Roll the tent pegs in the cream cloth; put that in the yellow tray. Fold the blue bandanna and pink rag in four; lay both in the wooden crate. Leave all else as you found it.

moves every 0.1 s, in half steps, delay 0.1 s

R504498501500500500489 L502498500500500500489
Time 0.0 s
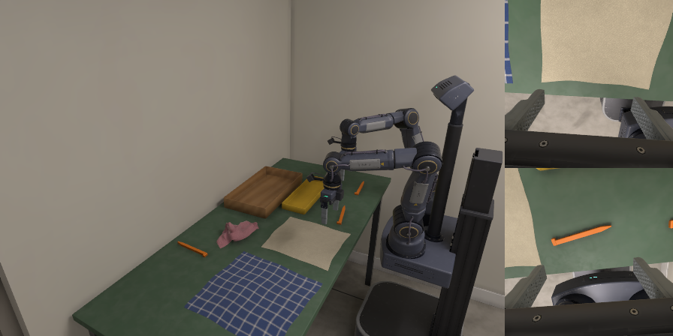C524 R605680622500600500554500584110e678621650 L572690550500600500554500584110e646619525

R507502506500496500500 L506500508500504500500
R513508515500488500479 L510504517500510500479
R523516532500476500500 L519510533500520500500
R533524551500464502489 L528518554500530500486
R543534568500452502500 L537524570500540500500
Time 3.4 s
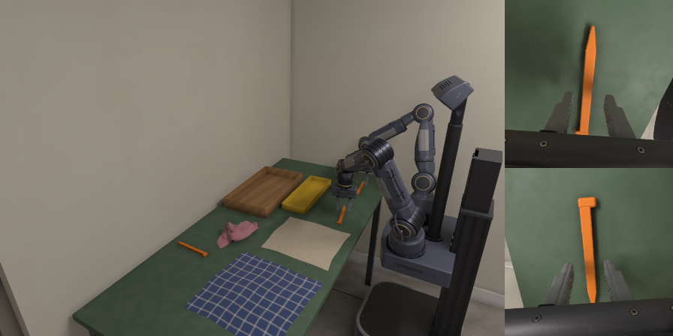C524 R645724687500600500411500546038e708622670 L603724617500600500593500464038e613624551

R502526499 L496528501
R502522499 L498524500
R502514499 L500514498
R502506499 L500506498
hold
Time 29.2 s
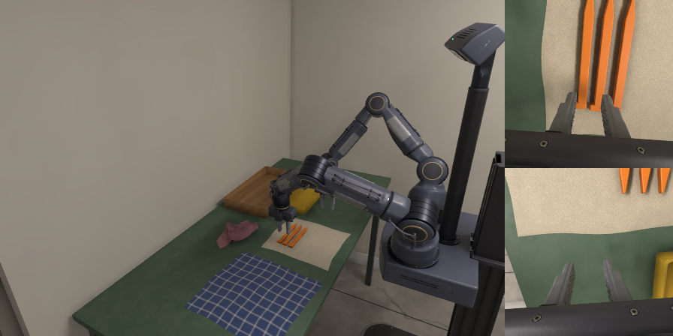C524 R578712602502600499415502553036e628594608 L527720569508599509584498446031e548619503

R402502524500500500500 L454484487493500502500
R402502524 L452486486493500502500
R402504524 L452486486493500504500
R415508521 L458492488493500504500
R426514517500502500500 L465502490493500502500
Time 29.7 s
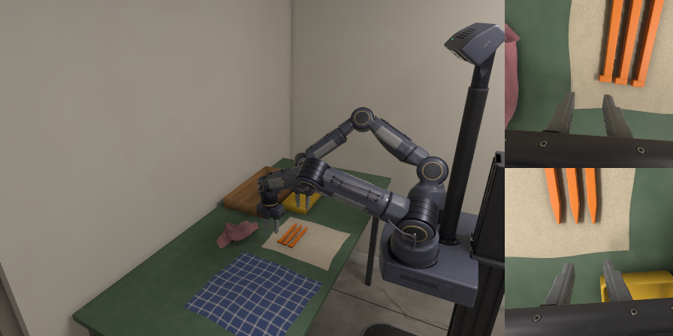C524 R551714609503600498415503553036e614610608 L514716566505600502585497447035e547622504

R447526514 L477518492495500503500
R467538509 L486530497
R485544505 L494540499
R497546503 L499546498
R502542500 L502542499
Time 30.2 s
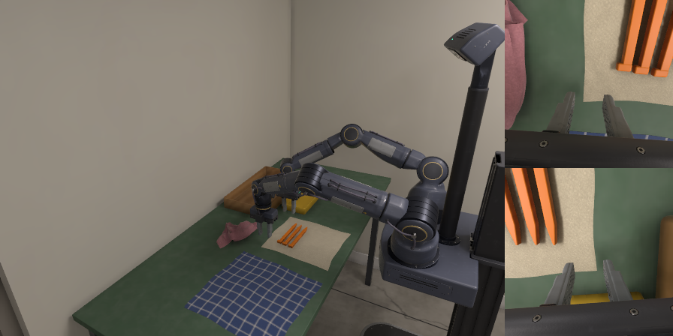C524 R537722612504600498416504554036e604626605 L507722564503600498585496447035e546629507

R502536500 L502536499
R502526500 L502526499
R502518499 L502518499
R502510499 L502510500
R502506499 L502506500
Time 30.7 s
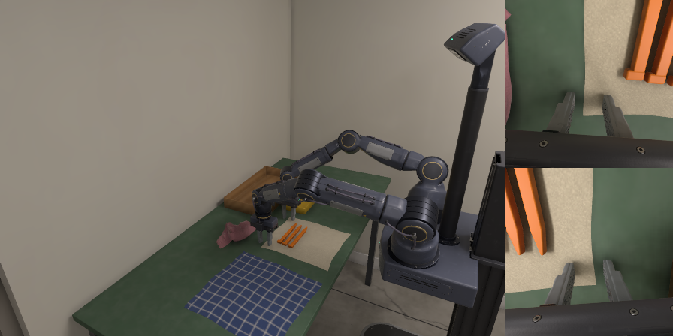C524 R537732612503600498416504554036e603632605 L507732564503600498585497447035e546635509

hold
hold
R507506496500500500489 L505506495500500500490
R512508493500500500477 L510508492500500500479
R514508491 L514508491
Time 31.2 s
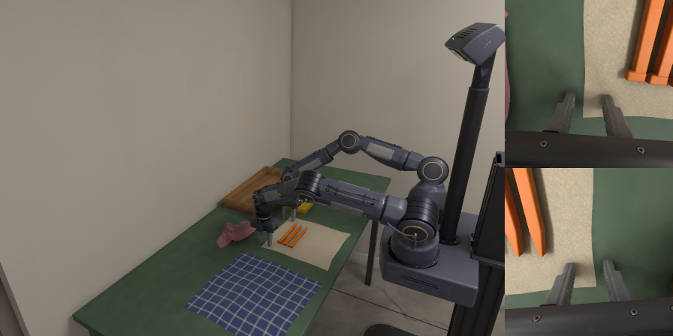C524 R537732612502600499416502554036e603632605 L507732564502600499585497447035e546635509

R517508490499500498464 L517508490499500498465
R517508490 L519508490
R512508493 L514508491
hold
hold
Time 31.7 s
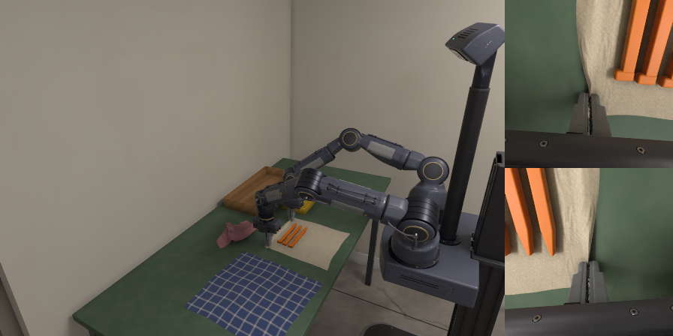C524 R540732610502600498416503554002e604629606 L510732562503600498585497447002e545632507

hold
R507502496 L505502495
R507494496500500500500 L505496495500500500500
R509482496 L507482496
R512468493 L512468493
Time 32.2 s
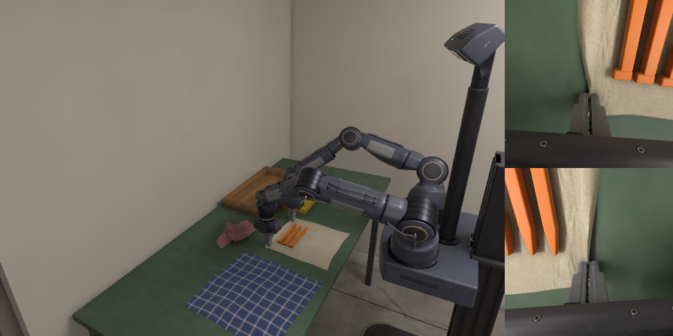C524 R541731610502600498416503554002e604628606 L511732562503600499585497447002e545632507

R519462488499500498500 L519460488499500498500
R529466482496500493500 L529464482496500493500
R539478476491500487500 L539478476491500487500
R546488472490500483500 L546490472490500483500
R548502470490500481500 L548502470490500483500
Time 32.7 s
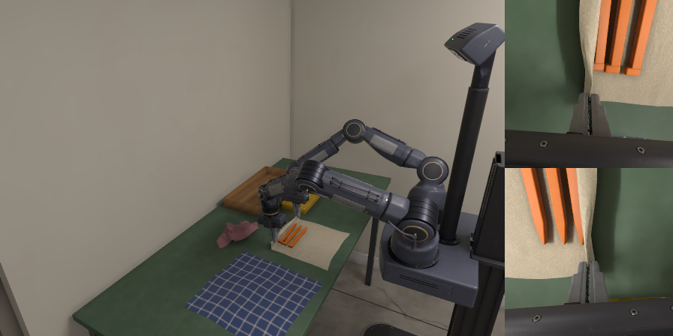C524 R548724605509599494416511553002e607621606 L518724557509599494584489447002e546624504

R549510468490500483500 L549510468490500483500
R546516470491500487500 L546516470491500486500
R541518475492500490500 L541518475494500490500
R534518479496500493500 L534516479496500493500
R527516482497500495500 L527514482497500495500
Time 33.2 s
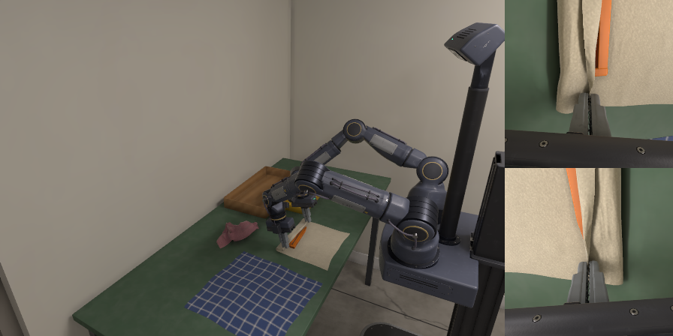C524 R560728598522597486418526552002e608621608 L530728550522597487582475448002e546624502

R519510490 L519512488499500498500e495510495
R512506495 L512508493
R507502498 L507502496498500500500
hold
hold
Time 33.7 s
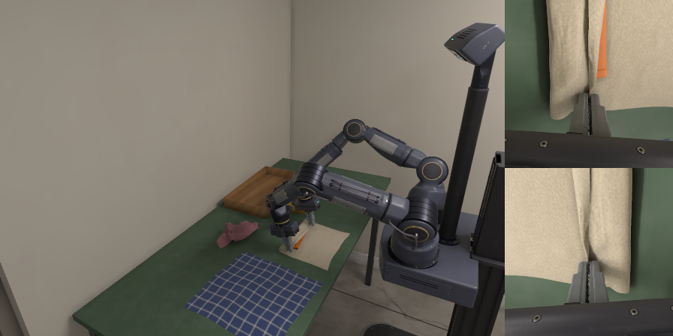C524 R563730596523596485419527552002e608621608 L533730548523596485581472449002e545624500

hold
hold
R502500499500500500517 L502500499500500500517
R505500497 L505500497
R507498496
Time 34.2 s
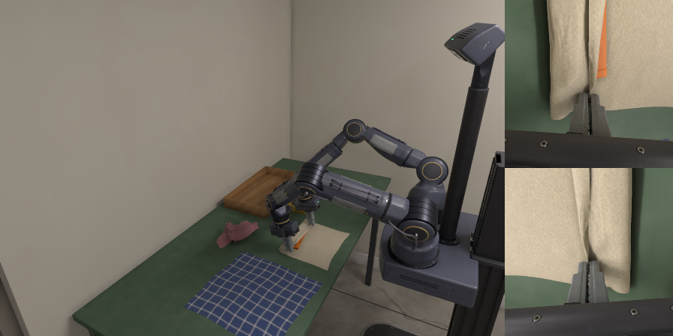C524 R563730596523596485419527552002e608621608 L533730548524596485581472449002e545624501

L503498497
L505498497
R505500497 L505498497
R507496496 L507496496
R510490494 L510490494
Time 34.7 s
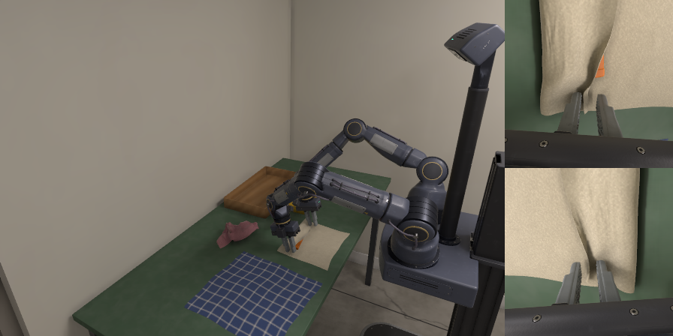C524 R564730595523596485419527552019e609620608 L534730547523596485581472449019e545624500

R514478491 L514478491
R520466486500500500508 L519464488501500502508
R532458479503500505500 L533458481505500505500
R546460472506498510512 L546460472506500510512
R563470461509500513500 L563470460507500514500
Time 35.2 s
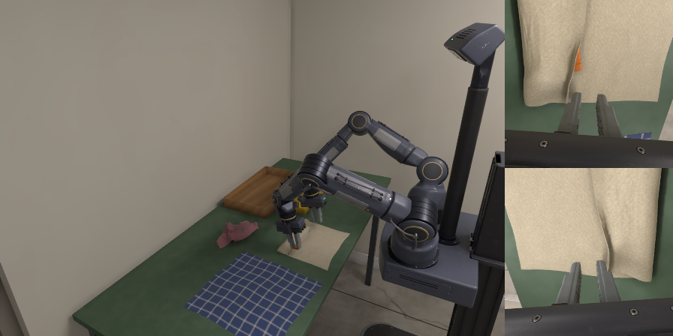C524 R570722591520597487418524552019e613612608 L540722544521597487582476448023e547615496

R575482452510500517517 L575482454510500517506
R583488446512500519500 L582488448512500517500
R582492448512500517500 L582492448512500517500
R578500451511500515500 L578500451510502517500
R565510460507500512500 L566510458507502512500
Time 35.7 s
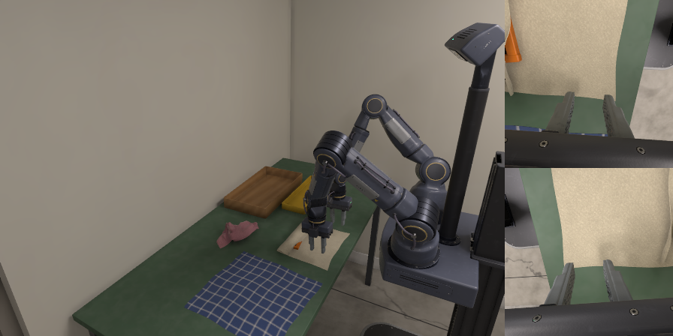C524 R591718578504600498416505553036e622592598 L560718531504600498585495447036e558595489

R548520470504500507500 L548520470504500507500e519488531
R529526482 L531526483e505504532
R514524491 L514524491e497512528
R507518498 L507518498499500498500e493512519
R502510499 L502510499
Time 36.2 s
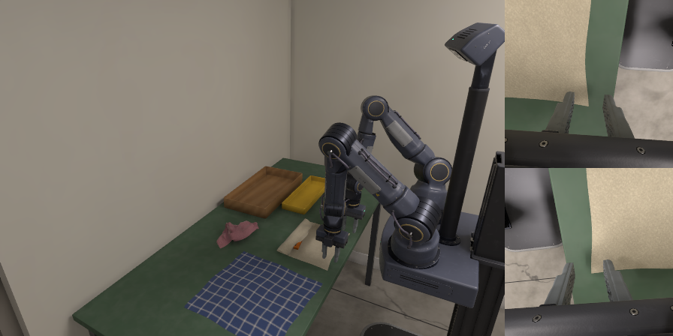C524 R600724573500600500416500554036e617589584 L569724525499600500584501446036e563592497

hold
hold
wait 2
R500504502 L498502501
R495508503500500502500 L495508503501500502500
R493514504501500502500 L493516504503500505500
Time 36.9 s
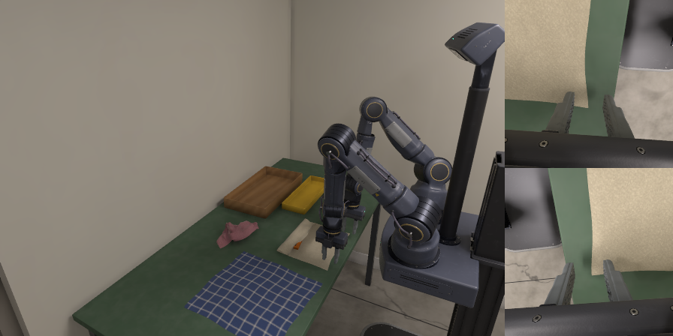C524 R599725573500600500416500554036e616591583 L569725525500600500584500446036e562593498

R492518506503500505500 L492520506
R495522505 L493522504501500502500
R495522503 L495520503501500502500
R498518501 L500516502
R502514500 L502514500
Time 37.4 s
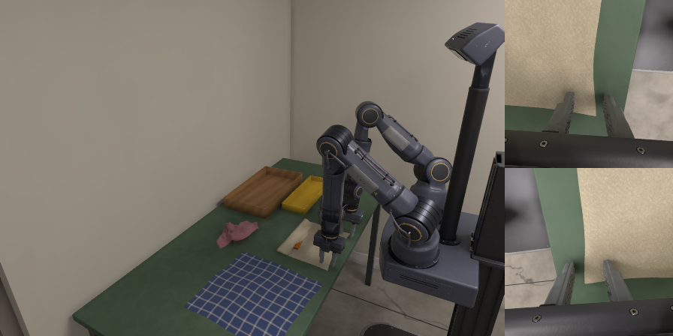C524 R597731574498600501416497553036e611595579 L567731526498600502584503446036e563596506

R502510499 L502510499
L502508499
R502508499
hold
R500508498501500502500
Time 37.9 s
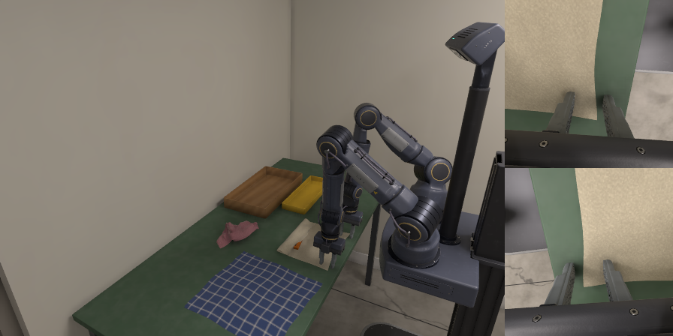C524 R597732574498600501416498553035e609596579 L567732527497600502584503446035e563597508

hold
hold
R500508500500500502489 L500508500502500500489
R498508501 L496508501
R493508504501500502477 L493508504500500502478
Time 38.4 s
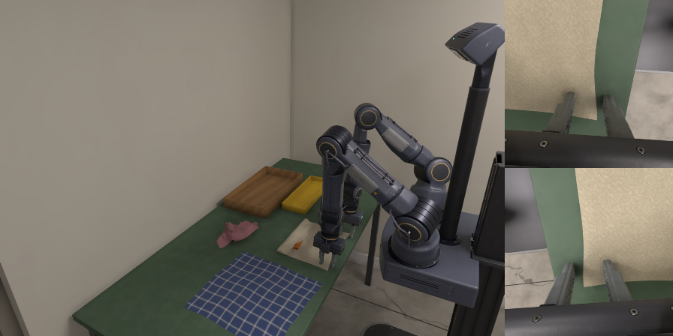C524 R597732574498600501416497553036e609596579 L567732527498600502584503446035e563597508

R486508509 L488508507
R487508509502500500491 L483508510501500502464
R488508507500500500494 L483508510
R490508508 L491508504
L493508502
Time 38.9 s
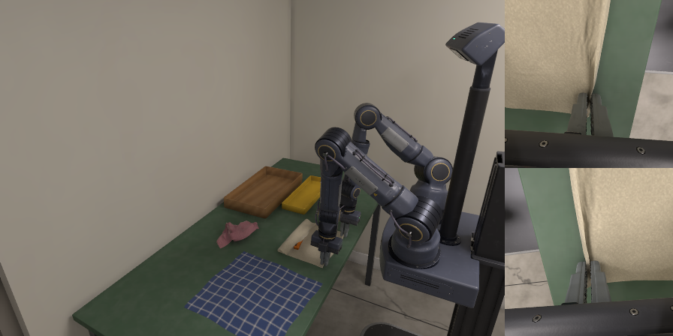C524 R595732576497600502416497553005e610597581 L565732528497600502584504446002e561598506

hold
hold
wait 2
R500506502
R500504502
R500502502
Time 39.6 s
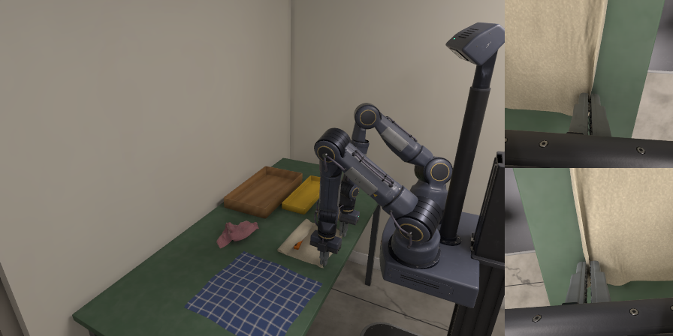C524 R594732576497600502416497553004e610597582 L564732529497600502584503446002e561599505

hold
R502502500500500500495
hold
hold
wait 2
R502502499
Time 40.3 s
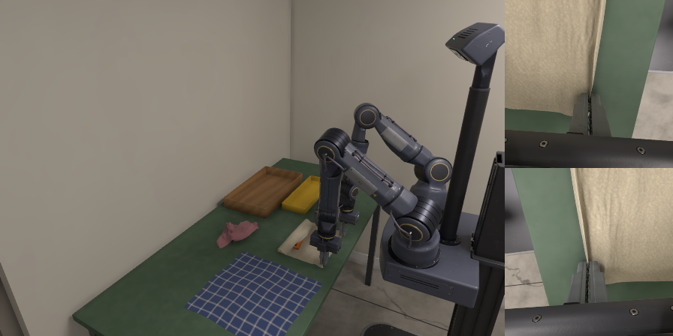C524 R594732576497600502416496553002e610597582 L564732529497600502584503446002e561598505

hold
hold
R502496500 L498502500500500498500
R500488500 L496494501
R497474503499500498500 L493478504
R492462506 L490460506498500500500
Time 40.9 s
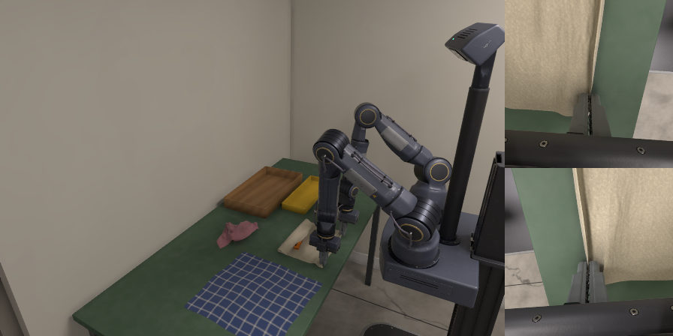C524 R593731576497600502416497553002e611596583 L563732529498600502584503446002e560599503

R480450514 L483446512
R468440521501500502500 L469436519502500500500
R456436529503500505500 L457432527505500505500
R447434535504500507500 L447432535504500509500
R439440541506500510500 L439440539506500510500
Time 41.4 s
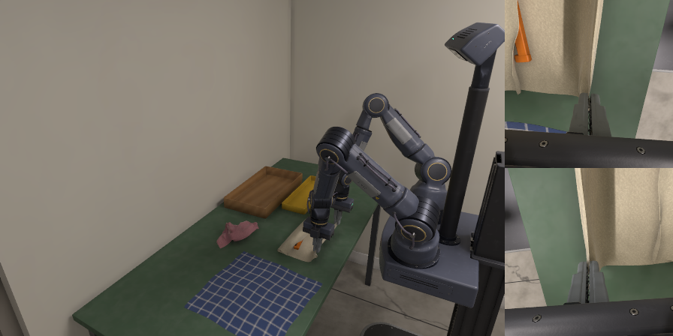C524 R586717581496600502415496553002e622589593 L556717533496600503584505446002e561592489

R434452544507500512500 L434452542508500510500
R429470547509500513500 L427470546507500512500
R427486548509500513500 L425488548507500514500
R429508547507500512500 L430508545507498514500
R436524542507500512500 L435522540507500512500
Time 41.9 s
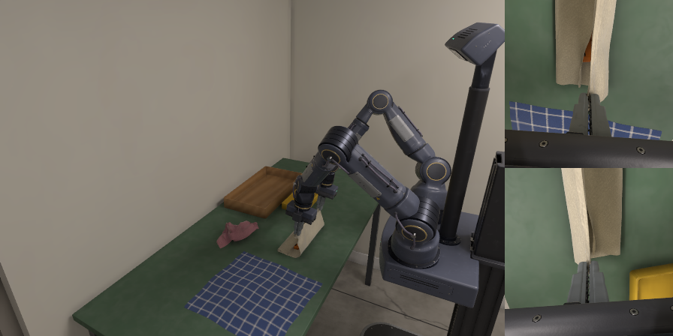C524 R567706593486599509416484552002e625588596 L537706545487599508583516447002e561592488

R444538536508500510500 L444536536508500510500
R452544530506500510500 L452546530506500510500
R456550529506500510500 L456552529506500510500
R461552528506500508500 L459550527506500510500
R463550524504500507500 L464548522504500507500
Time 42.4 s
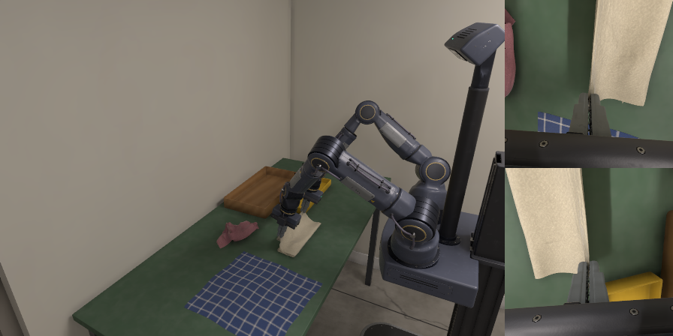C524 R552717603478596514418474551002e615599597 L522717555478596514581526448002e554603497

R471544520504500507500 L469544519504500507500
R478538515504500507500 L476538515504500507500
R485528511502500507500 L486528509503500505500
R492518506503500505500 L492518506503500505500e492522508
R497510505 L497510503e495516505
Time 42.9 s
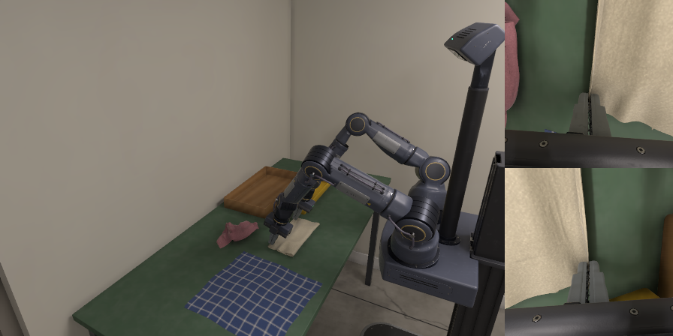C524 R543728608472594517420467550002e607609596 L513728560472595518580533449002e551612504

R498504500 L498504500e497508503
hold
hold
L502500499
hold
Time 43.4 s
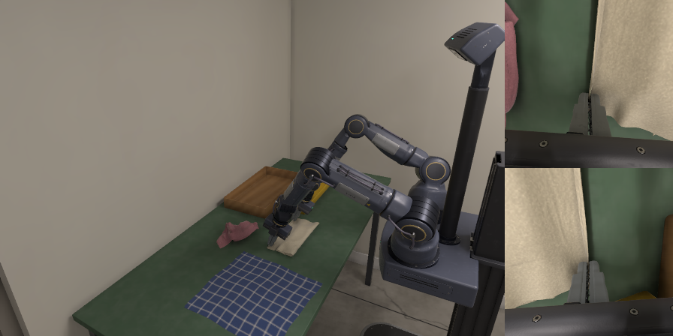C524 R543730608471594518420466550002e606611595 L513730561471594518579534450002e551614505

hold
R504498501
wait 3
R500500502500502500517 L500498500500500500517
L498498501
R500498502
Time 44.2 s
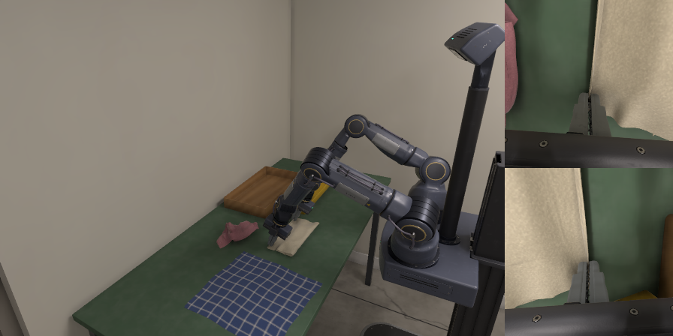C524 R543730609471594518421466550002e606611595 L513730561471594518579534450002e551614505

R500498502 L498498500
R498498500 L500498502
R498500500 L500498502
R495498503 L497498503
R493494504 L493496504
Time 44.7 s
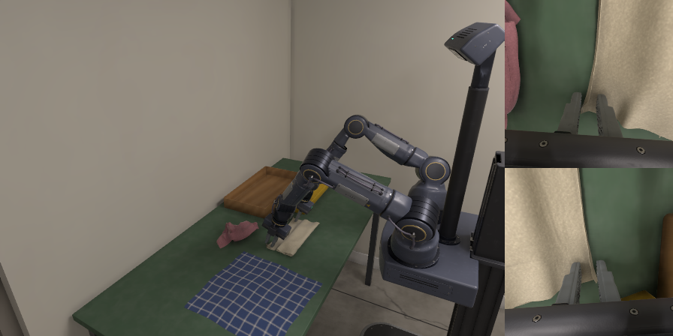C524 R542730609471594518421466551019e605611596 L512730561471594518579534450019e550615504

R490486506 L490486508
R490474508500500500514 L488472507500500500503
R489458502 L492454500500498500500
R491446494499500498530 L496444489499496498507
R498448475496498493500 L504442468498492491500
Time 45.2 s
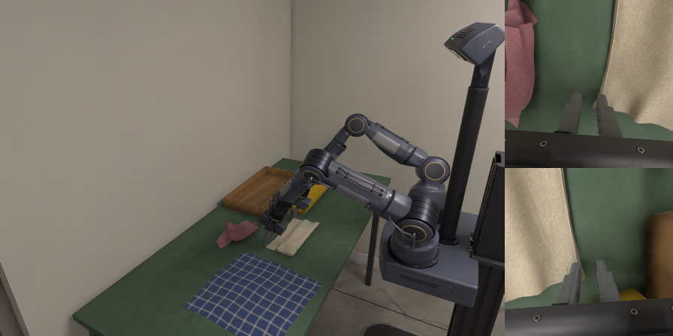C524 R539725611471594518421466551023e607610598 L509724563471594518580534450019e550613502

R503458460492500490527 L510448449497488487504
R505468444491500487500 L517456430495486485500
R506476433491500486517 L520462416494482482504
R506480425490500483500 L522462409493480480500
R507482426488500481512 L524462409493480480500
